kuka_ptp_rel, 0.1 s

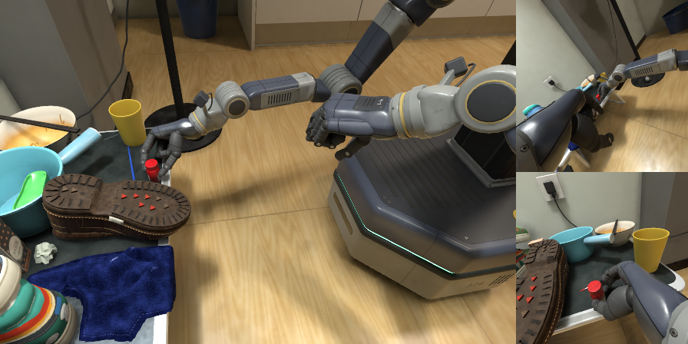R joints -3 37 -11 54 8 -30 58, 729 -56 289, 42 62 -66, 86 -50 8, 20, tips 17 29 124, 23 65 126, 7 62 125, -10 43 56, -22 42 50. L joints 71 74 -85 131 65 -52 24, 407 104 460, 19 -25 -95, -75 59 -30, 26, tips 15 -19 124, 15 -76 126, 6 -44 74, -10 -40 66, -22 -39 59. Torso joints 9. Camera 603 472 794, -15 -68 -71, -98 18 3

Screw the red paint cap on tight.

R: GRIP(4.5)
R: SET_thumb({thumb_x -0.4, thumb_y -1.1, thumb_z 1.7})
R: SET_index({index_x 0.6, index_y 1.4, index_z 1.1})
R: SET_middle({middle_x -0.3, middle_y 0.6, middle_z 1.2})
R: SET_little({little_x -1.0, little_y 0.8, little_z 0.5})
L: GRIP(26.2)
